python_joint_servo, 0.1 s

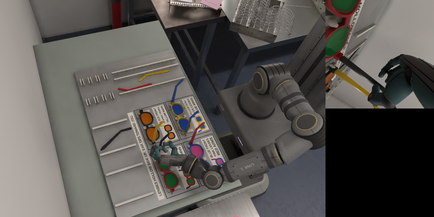R joints -84 66 -57 106 -46 49 54, 485 54 114, 3 -98 -19, 100 2 8, 9, tips 15 24 90, 15 55 92, 6 36 58. Torso joints 569. Base. Camera 715 460 1088, -25 -46 -85, -93 35 9
arm.servo_j([-1.464, 1.155, -0.992, 1.851, -0.804, 0.857, 0.950])
arm.gripper.move(0.009)
arm.move_thumb(0.015, 0.024, 0.090)
arm.move_index(0.015, 0.055, 0.092)
arm.move_middle(0.006, 0.036, 0.058)
torso.move(0.569)
base.move(0.000, 0.000, 0.000)

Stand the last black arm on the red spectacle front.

arm.gripper.move(0.011)
arm.move_thumb(0.015, 0.022, 0.090)
arm.move_index(0.015, 0.056, 0.092)
arm.move_middle(0.006, 0.036, 0.061)
